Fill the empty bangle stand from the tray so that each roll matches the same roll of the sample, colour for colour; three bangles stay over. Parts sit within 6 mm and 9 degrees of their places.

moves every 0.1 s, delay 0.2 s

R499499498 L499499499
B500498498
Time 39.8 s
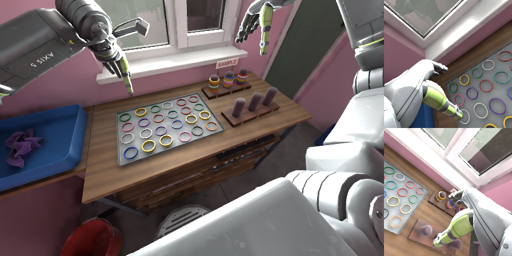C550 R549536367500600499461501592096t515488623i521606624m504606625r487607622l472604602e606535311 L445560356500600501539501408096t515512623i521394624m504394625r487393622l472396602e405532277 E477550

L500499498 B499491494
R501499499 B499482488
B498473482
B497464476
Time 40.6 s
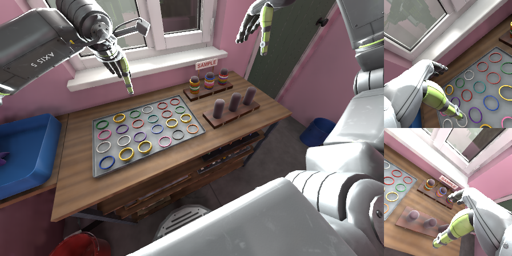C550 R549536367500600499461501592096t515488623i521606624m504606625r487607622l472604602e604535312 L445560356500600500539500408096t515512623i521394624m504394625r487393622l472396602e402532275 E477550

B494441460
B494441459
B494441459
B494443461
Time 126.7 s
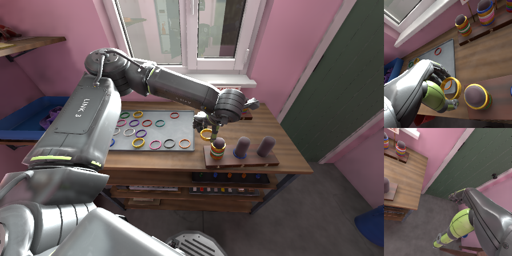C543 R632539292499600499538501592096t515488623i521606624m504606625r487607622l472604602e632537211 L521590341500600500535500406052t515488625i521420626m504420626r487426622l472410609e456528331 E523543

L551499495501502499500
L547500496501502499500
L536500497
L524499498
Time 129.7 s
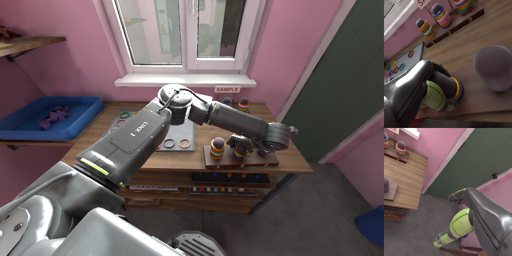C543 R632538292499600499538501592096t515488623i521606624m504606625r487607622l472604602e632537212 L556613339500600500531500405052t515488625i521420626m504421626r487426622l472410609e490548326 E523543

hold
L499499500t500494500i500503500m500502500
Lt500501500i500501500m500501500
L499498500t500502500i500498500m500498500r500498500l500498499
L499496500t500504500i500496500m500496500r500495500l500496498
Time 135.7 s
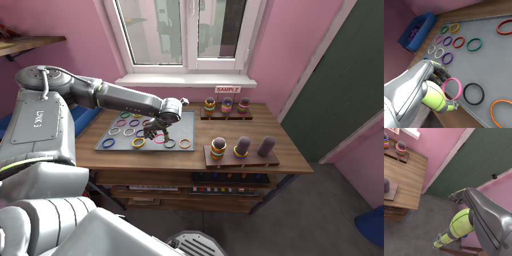C543 R632538292500600499538501592096t515488623i521606624m504606625r487607622l472604602e633537212 L470603351500600501584500445053t515489624i521421625m504421625r487426622l472410609e422532325 E523543

L549480490500513500500m500504499
L549483489500513499500
L551485489500514499500
L551487490500515499500
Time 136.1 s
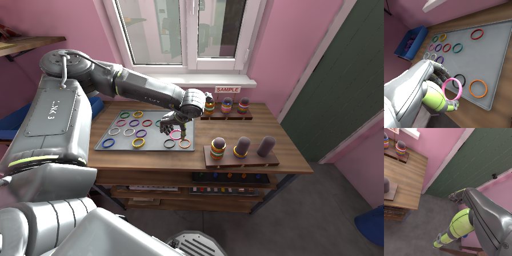C543 R632539292499600499538501592096t515488623i521606624m504606625r487607622l472604602e633537211 L491594347499600500572501431053t515489624i521422625m504422625r487428622l472410609e438526329 E523543

L552490491500515499500
L552492492500514499500
L551494492500514500500
L552495492500514499500
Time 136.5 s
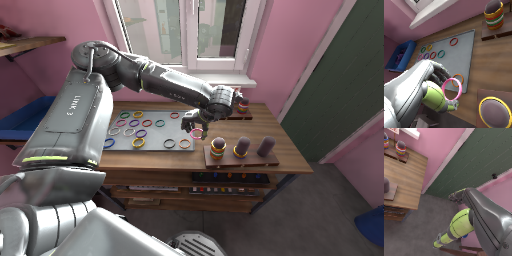C543 R632539292499600499538501592096t515488623i521606624m504606625r487607622l472604602e632537211 L510590344500600500558500419053t515489624i521422625m504422625r487428622l472410609e452524329 E523543

L552497492500512499500t501488499i499507499
L552498493501511499500
L550501494501509499500
L547502495500507499500
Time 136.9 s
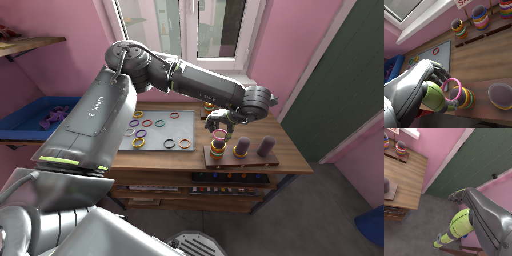C543 R632539292499600499538501592096t515488623i521606624m504606625r487607622l472604602e632537212 L533588340499600499541500409053t515489624i521422625m504422625r487428622l472410609e470524328 E523543

L536502497500504499500
L522501498
L509500499
hold
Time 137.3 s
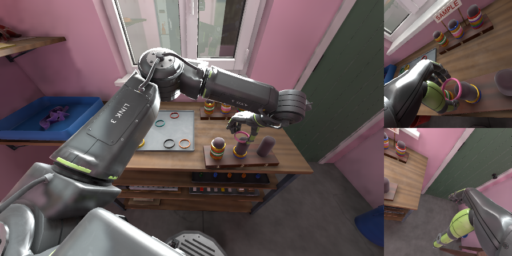C543 R632539292499600499538501592096t515488623i521606624m504606625r487607622l472604602e632537212 L554589338499600500531500405053t515489624i521421625m504422625r487428622l472410609e487528322 E523543

L499499500
hold
L499500500
L499505500
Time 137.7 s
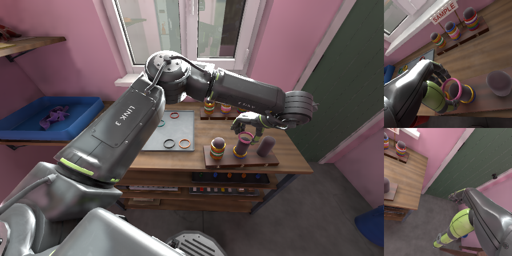C543 R632538292499600499538501592096t515488623i521606624m504606625r487607622l472604602e632537212 L556589338500600500531500405053t515489624i521421625m504422625r487428622l472410609e488528322 E523543

L498512501e502511503
L498524501e502522506
L498533500e503526506
L499535499e505527504
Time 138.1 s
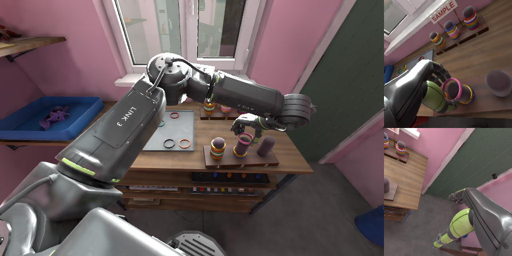C543 R632539292499600499538501592096t515488623i521606624m504606625r487607622l472604602e632537212 L556593339500600500531500405053t515489624i521421625m504422625r487428622l472410609e489533324 E523543

L499531499e504530504
L499523499e501523503
L498514499e501512501
L498506499e501505500
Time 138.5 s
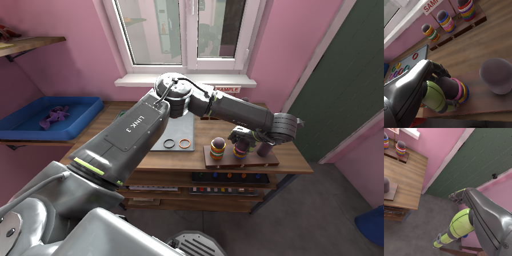C543 R632539292499600499538501592096t515488623i521606624m504606625r487607622l472604602e632537212 L556608339500600500531500405053t515489624i521421625m504422625r487428622l472410609e490544325 E523543

L499501499500501500500
hold
hold
L499499499t501491500i500505500m500503500
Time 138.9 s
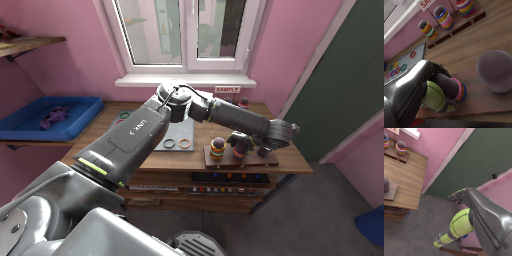C543 R632538292499600499538501592096t515488623i521606624m504606625r487607622l472604602e632537212 L556610339500600500531500405052t515489624i521421625m504422625r487428622l472410609e490545326 E523543

Lt500497500i500502500m500501500
L499499499t500501500i500499500m500499500r500499500l500499500
L499496500t500503500i500497500m500497500r500496500l500497499
L499488500t500504500i500496500m500496500r500495500
L498477500l500499500
L498461500t500501500i500497500m500496500r500491500l500503501
